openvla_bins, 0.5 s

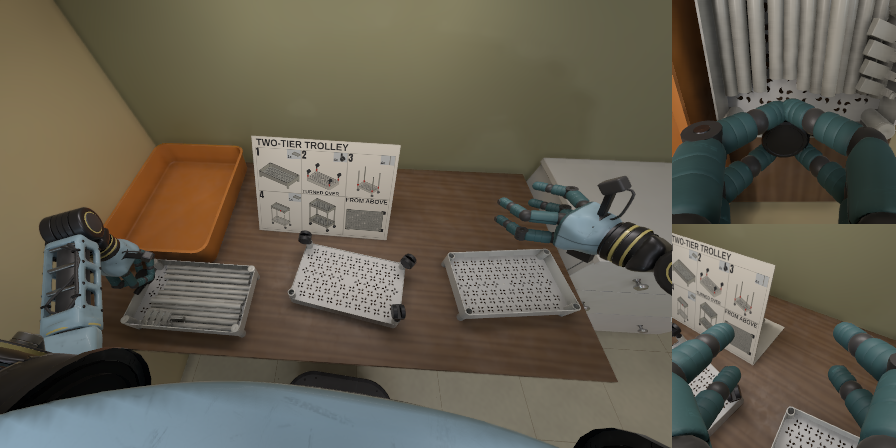R 343 -38 489, -41 -45 80, 89 -37 25, 69, tips 19 -43 131, 19 43 131, -19 43 131, -19 -43 131. L -500 132 687, 0 56 83, -7 82 -56, 0, tips 21 5 126, 19 -4 127, -19 -13 130, -19 16 130. Base. Head 8 56. Camera 749, 0 -56 -83

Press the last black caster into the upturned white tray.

128 128 128 128 128 128 158 128 128 128 128 128 128 128 128 128 128 128 128 131 117 114 130 123 127 0 128 128 128 128 128 128 128 128 128 128 128 128 128 128 128 128 128
